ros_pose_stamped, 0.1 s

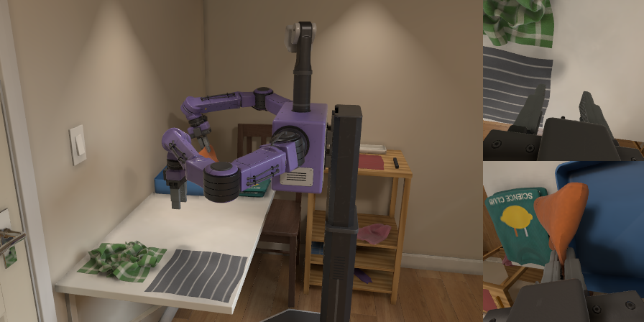R 496 -325 955, -33 1 -95, 94 9 -32, 9. L 426 243 943, 0 0 -100, 0 -100 0, 51. Base. Camera -61 1535 1526, 20 -93 -31, -98 -21 0
right_pose: {position: {x: 0.4960, y: -0.3250, z: 0.9554}, orientation: {x: -0.667, y: -0.727, z: 0.109, w: 0.124}}
right_gripper: {position: 0.0092}
left_pose: {position: {x: 0.4260, y: 0.2431, z: 0.9430}, orientation: {x: -1.000, y: 0.000, z: -0.001, w: 0.001}}
left_gripper: {position: 0.0510}
base: {forward: 0.0000, left: 0.0000, turn_left: 0.000}

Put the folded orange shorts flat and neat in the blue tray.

right_pose: {position: {x: 0.5223, y: -0.3244, z: 0.9383}, orientation: {x: -0.665, y: -0.723, z: 0.125, w: 0.139}}
right_gripper: {position: 0.0068}
left_pose: {position: {x: 0.4260, y: 0.2435, z: 0.9432}, orientation: {x: -1.000, y: 0.000, z: -0.001, w: 0.000}}
